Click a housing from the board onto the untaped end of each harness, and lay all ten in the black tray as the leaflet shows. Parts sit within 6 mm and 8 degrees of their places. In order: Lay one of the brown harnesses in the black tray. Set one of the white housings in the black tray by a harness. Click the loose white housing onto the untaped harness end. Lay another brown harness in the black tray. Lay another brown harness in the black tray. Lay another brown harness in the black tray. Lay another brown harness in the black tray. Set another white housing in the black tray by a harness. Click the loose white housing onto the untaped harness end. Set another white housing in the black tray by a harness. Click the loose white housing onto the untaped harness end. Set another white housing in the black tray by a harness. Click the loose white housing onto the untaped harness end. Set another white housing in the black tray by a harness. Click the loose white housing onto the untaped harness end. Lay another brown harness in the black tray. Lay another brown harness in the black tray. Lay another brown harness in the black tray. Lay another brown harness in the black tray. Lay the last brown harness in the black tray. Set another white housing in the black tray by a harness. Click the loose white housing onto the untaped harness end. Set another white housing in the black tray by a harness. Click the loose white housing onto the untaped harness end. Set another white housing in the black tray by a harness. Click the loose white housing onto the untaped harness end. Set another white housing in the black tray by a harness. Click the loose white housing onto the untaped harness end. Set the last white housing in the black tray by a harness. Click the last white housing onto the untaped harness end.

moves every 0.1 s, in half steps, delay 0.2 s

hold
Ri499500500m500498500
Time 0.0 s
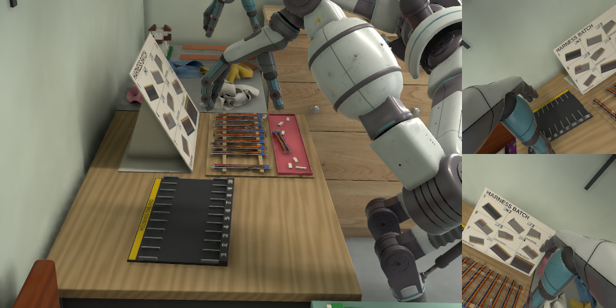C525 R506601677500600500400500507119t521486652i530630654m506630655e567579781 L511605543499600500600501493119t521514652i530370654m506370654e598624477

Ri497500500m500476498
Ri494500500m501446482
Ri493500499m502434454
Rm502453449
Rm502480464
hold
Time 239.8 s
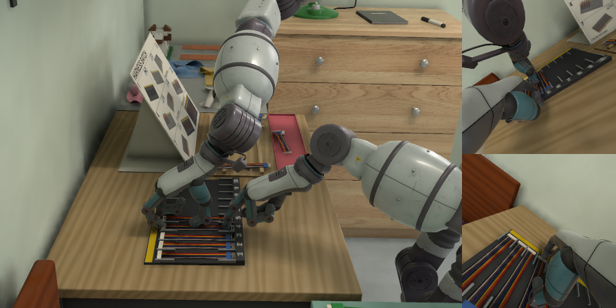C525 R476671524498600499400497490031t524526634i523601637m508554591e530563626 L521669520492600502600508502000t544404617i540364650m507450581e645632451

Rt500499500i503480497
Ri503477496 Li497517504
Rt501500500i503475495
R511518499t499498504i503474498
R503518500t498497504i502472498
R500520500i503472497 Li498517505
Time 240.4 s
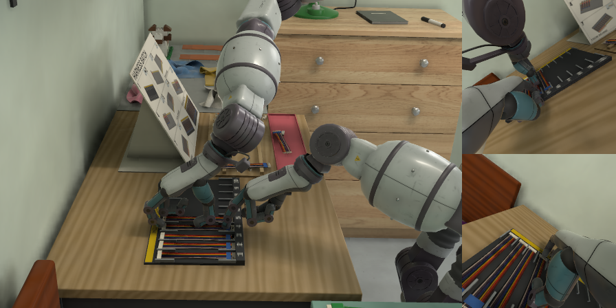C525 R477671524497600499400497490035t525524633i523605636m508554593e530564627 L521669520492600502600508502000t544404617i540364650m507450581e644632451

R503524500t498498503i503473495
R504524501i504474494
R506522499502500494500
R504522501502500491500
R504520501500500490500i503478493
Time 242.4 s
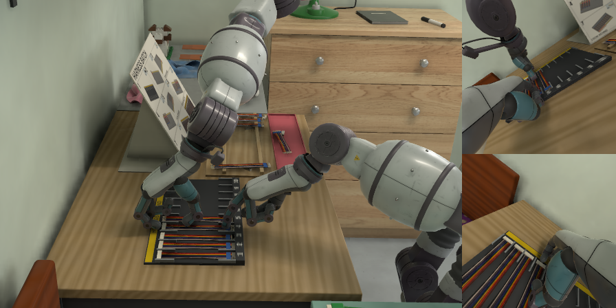C525 R471671524510599501401510490029t524522637i525588637m508554593e529561622 L521669520493600502600507502000t544404617i540364650m507450581e644632451

Rt500501498i499506500
R487508500500500500500i499506500
R477506500500500503500t500501498i499504499 Li498516505
R470506499499500507500t500502500i500499500
R468508498499500512500t501506499i501493499m500500497
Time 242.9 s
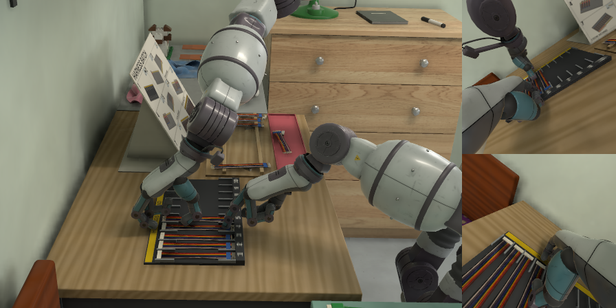C525 R470671524509600501401509490031t524523635i524594636m508554593e529561622 L521669520493600502600507502000t544404617i540364650m507450581e644632451

R472510501498500516500t501511498i502488497m500499496
R474510500499500517500t500498499i500501499m500500501e502510497 Li498515504
R480510500500500513500t500497499i500503500e501506496
R483508499e502502494
R484510501499500502500t500499500e501504496 L505532496
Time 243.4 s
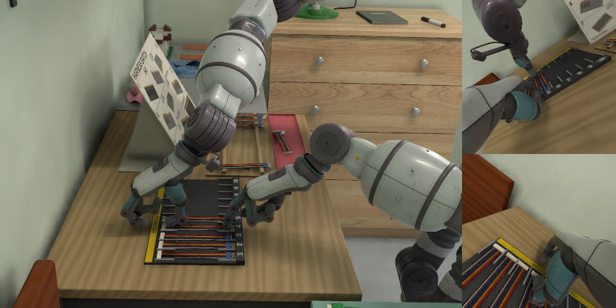C525 R463671524498600500401498490024t524527633i525589635m508554592e530563621 L521669520493600502600507502000t544404617i540364650m507450581e644632451

R482510504t500501500 Li498517504
R485512503
R489510501
Rt500502500 Li498519505
Li498520506
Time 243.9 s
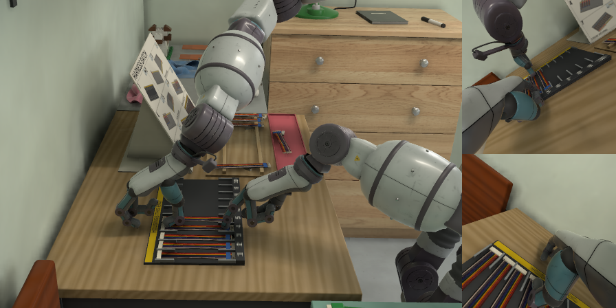C525 R461671524497600499401497490028t524524633i525591635m508554593e529563620 L521669520493600502600507502000t544404617i540362648m507450581e644632451

Rt500503500
Rt499504500
Li498521506
Li498522506
Li498523507
Rt500505499
Li497524507
R495506504501502498500
R500498503502502491500t500505499 Li497524507
R503478502501500488500t500501500i500497500 L501522498i497525507
R503452502501500488500t500499500i501493500e489458511 L497506498
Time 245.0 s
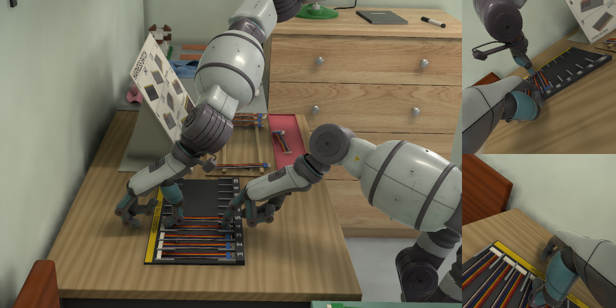C525 R461671524497600499401497490027t524525633i525591635m508554593e529563620 L521669520493600502600507503000t544404617i540362649m507450581e644632452

R516444515502494491500i500495500 L494488498
R540456536501482496500i501495500 L496472499i498520504
R566478559498472499500t500501500i499500500e508466595 L505458504i499510502
R582492571497468500500t500505499i501497499m500500498e516472606 L519450512i499503500
R586498575499468502500t500506499i501496499m500500496e522476606 L541454522i501488497
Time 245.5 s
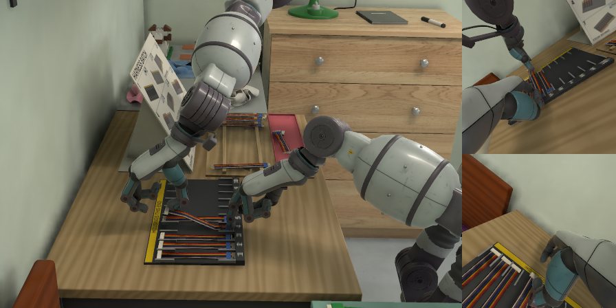C525 R465662527504600501401504485024t524525633i525585635m508554593e528555628 L520666520497600501600503502000t544404617i538382655m507450581e639632452

R589504574500466500500t500501500i500499500m500499500e527482602 L568466530i502481495
R589506572498466499500t500502501i500499501m500500502e532482599 L571474530500502497500i502482495
R586502572498466499500t500504501m500500502e536480597 L551482522
R588504573498466499500e539480593 L530492513
R586506575498466499500t500504500e541480590 L518500509i500498500
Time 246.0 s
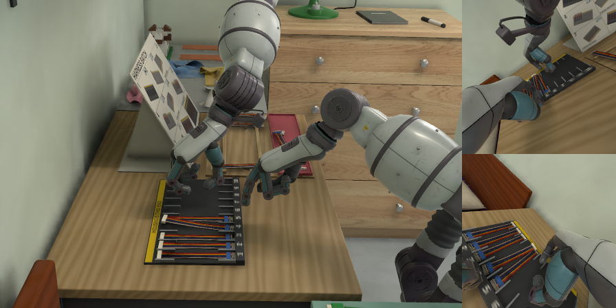C525 R486660545501600501410501457018t525529633i526582635m508554592e533549655 L532654525500600501600500502000t544404617i540368651m507450581e642633452

R586504575498466499500t500507497i501492497m500500498e545476586 L509500505i500499500
R586502575497466498500t499500500i500499500m500501500e547474582 L506500502
R585502573497466498500t500500499i500499500m500500501e548472578
R588504573498468499500t499499501i499504501m500500501e549472574
R585502573497468500500e551466568
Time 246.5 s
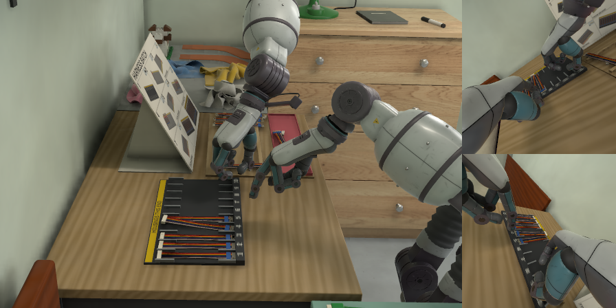C525 R507660564499600500427499432008t525537632i527577634m508554592e545543678 L536653527500600500600500501000t544404617i540364650m507450581e644633453

R585502573496466499500
R585502573497466498500
R588502573498466499500
R584502571498466499500
R581504568497468498500
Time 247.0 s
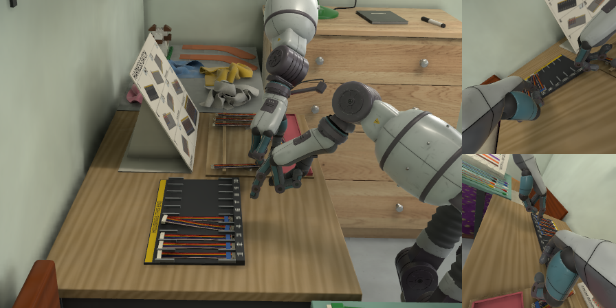C525 R529660583498600497450496414011t524536633i526581635m508554593e559536696 L536653527501600500600499501000t544404617i540364650m507450581e645633453

R562510553498476496500
R538520532500486497500
R516524515501492498500
R508520506
R503510502
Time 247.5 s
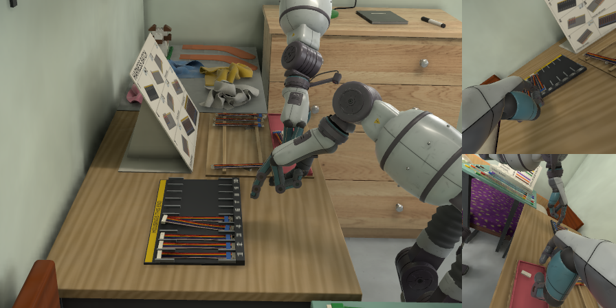C525 R546662598498600495471494405011t524536633i526581635m508554593e568529705 L536653527501600500600499501000t544404617i540364650m507450581e645633453

hold
R502502501
hold
R500502500
hold
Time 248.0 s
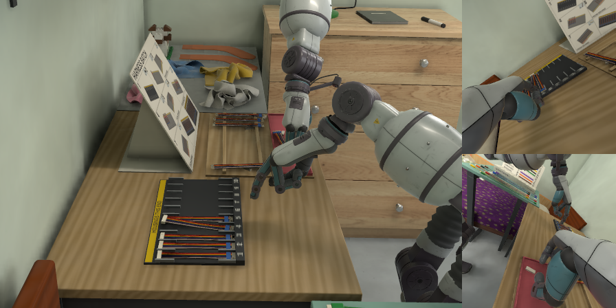C525 R547664599498600495472495404011t524536633i526581635m508554593e568531705 L536653527501600500600499501000t544404617i540364650m507450581e645633453

hold
hold
hold
R503498500
R504496501
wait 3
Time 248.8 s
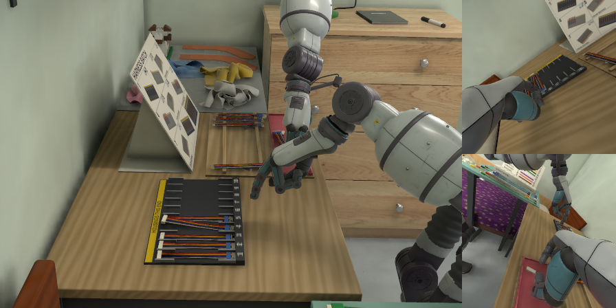C525 R547664599498600495472495404011t524536633i526581635m508554593e568530705 L536653527501600500600499501000t544404617i540364650m507450581e645633453

R506514495t500503500i500498500
R513528490500502497500t500506500i500496500
R512534491i500496500
R505528496500502500500i500495500
R501520498t500497500i500499500
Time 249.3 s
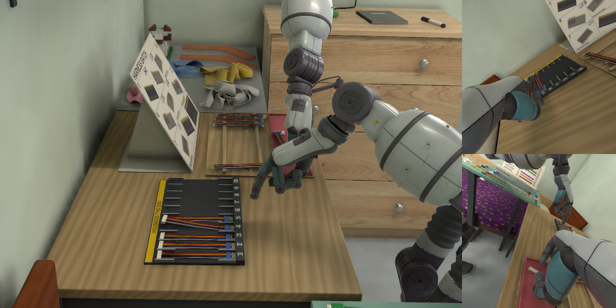C525 R549667598499600495472495404008t524539633i526579635m508554593e568533705 L536653527501600500600499501000t544404617i540364650m507450581e645633453

R502512501t501500499i501498499m500500498
R500504500t501500500i500499500m500500501
Rt500501500m500500501
Rt500502499i500497499m500500497
Rt500502500i500498500m500501500
